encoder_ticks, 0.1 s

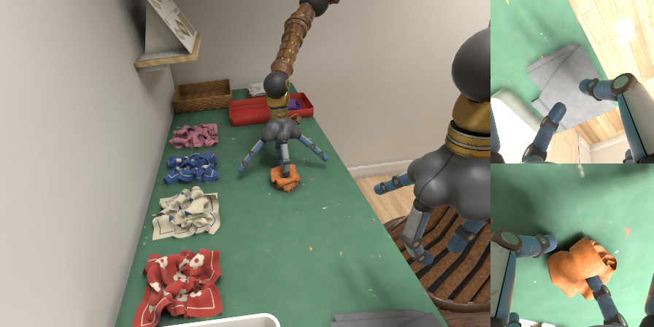R joints 31 68 -115 85 75 -53 -31, 652 -41 29, 0 23 -97, -1 97 23, 67, tips 0 -43 179, 146 0 158, 0 43 179, -146 0 158. L joints 94 65 -93 113 66 -97 33, 502 555 238, 0 0 -100, -97 -24 0, 35, tips 0 27 179, 146 0 157, 0 -27 179, -146 0 158. Torso joints 479. Base. Camera 788 893 644, -1 -85 -52, -99 7 -10
2401,2823,743,3013,2905,1440,1701,67,0,-43,179,146,0,158,0,43,179,-146,0,158,3114,2790,995,3337,2799,942,2419,35,0,27,179,146,0,157,0,-27,179,-146,0,158,479,0,0,2048

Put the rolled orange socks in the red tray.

2402,2822,743,3014,2905,1441,1700,65,0,-40,179,146,0,159,0,41,179,-146,0,158,3114,2790,995,3336,2799,942,2419,35,0,27,179,146,0,158,0,-27,179,-146,0,158,479,0,0,2048
